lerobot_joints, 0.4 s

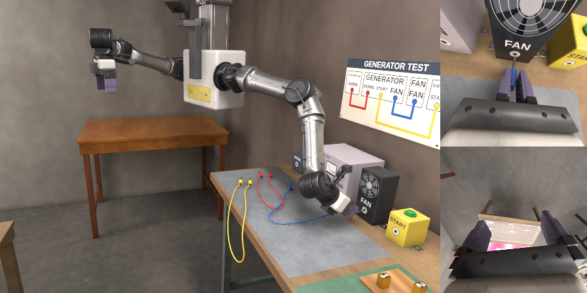R joints 105 -3 -89 61 -77 97 -115, 564 93 379, 0 0 -100, 0 100 0, 94. L joints 42 90 -100 61 78 -78 -39, 65 842 50, -77 29 -57, 35 94 0, 13. Torso joints 369. Base. Camera 922 1263 527, -58 -75 -31, -79 61 2
{"right_j1.pos": 104.8, "right_j2.pos": -2.8, "right_j3.pos": -88.9, "right_j4.pos": 61.1, "right_j5.pos": -77.1, "right_j6.pos": 97.4, "right_j7.pos": -115.1, "right_grip.pos": 100, "left_j1.pos": 41.7, "left_j2.pos": 89.9, "left_j3.pos": -100.3, "left_j4.pos": 61.1, "left_j5.pos": 77.6, "left_j6.pos": -77.7, "left_j7.pos": -38.9, "left_grip.pos": 14, "t1.pos": 368.8, "forward.pos": 0.0, "left.pos": 0.0, "turn_left.pos": 0.0}

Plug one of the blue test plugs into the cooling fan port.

{"right_j1.pos": 104.8, "right_j2.pos": -2.7, "right_j3.pos": -88.9, "right_j4.pos": 61.3, "right_j5.pos": -77.1, "right_j6.pos": 97.4, "right_j7.pos": -115.0, "right_grip.pos": 100, "left_j1.pos": 39.7, "left_j2.pos": 91.1, "left_j3.pos": -101.7, "left_j4.pos": 60.9, "left_j5.pos": 79.3, "left_j6.pos": -74.4, "left_j7.pos": -39.7, "left_grip.pos": 0, "t1.pos": 368.8, "forward.pos": 0.0, "left.pos": 0.0, "turn_left.pos": 0.0}
